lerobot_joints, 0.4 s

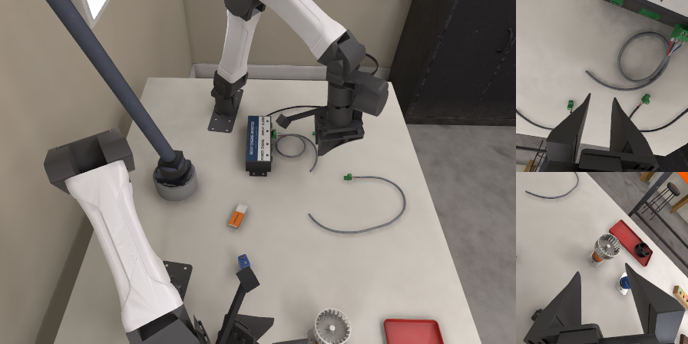R joints -52 -22 146 43 39 66, 293 -343 915, 71 36 -61, 70 -48 53, 75. L joints 29 15 102 58 94 40, 333 133 854, 11 3 -99, -20 98 0, 37. Camera 277 -541 1524, -9 64 -76, 99 15 1
{"right_j1.pos": -52.1, "right_j2.pos": -22.2, "right_j3.pos": 145.5, "right_j4.pos": 42.7, "right_j5.pos": 39.1, "right_j6.pos": 65.8, "right_grip.pos": 100, "left_j1.pos": 28.7, "left_j2.pos": 14.7, "left_j3.pos": 102.4, "left_j4.pos": 58.1, "left_j5.pos": 94.4, "left_j6.pos": 40.2, "left_grip.pos": 50}

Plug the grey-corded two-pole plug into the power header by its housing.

{"right_j1.pos": -52.1, "right_j2.pos": -22.2, "right_j3.pos": 145.5, "right_j4.pos": 42.7, "right_j5.pos": 39.1, "right_j6.pos": 65.8, "right_grip.pos": 100, "left_j1.pos": 30.4, "left_j2.pos": 23.6, "left_j3.pos": 90.5, "left_j4.pos": 54.7, "left_j5.pos": 100.4, "left_j6.pos": 42.8, "left_grip.pos": 50}
